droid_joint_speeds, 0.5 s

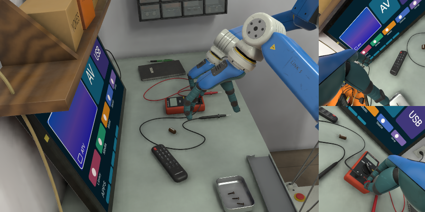R joints 30 59 -34 126 36 -83 59, 522 -212 53, 0 0 -100, 100 -4 0, 0, tips 16 36 124, 16 56 125, 7 45 63. L joints 57 65 -29 122 63 -97 57, 540 200 245, 0 0 -100, -100 0 0, 96, tips 15 12 123, 21 -106 124, 4 -106 125. Torso joints 505. Base. Camera 658 855 689, 2 -84 -54, -100 3 -9

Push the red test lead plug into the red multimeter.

[0.01, 0.00, 0.01, 0.00, 0.01, -0.01, 0.00, 0.90, -0.005, -0.039, 0.008, -0.005, 0.042, 0.009, 0.000, 0.000, 0.004, 0.10, -0.24, -0.17, -0.02, -0.12, -0.02, 0.05, 0.37, 0.000, -0.046, 0.003, 0.000, 0.046, 0.003, 0.000, 0.046, 0.000, 0.000, 0.000, 0.000, 0.000]
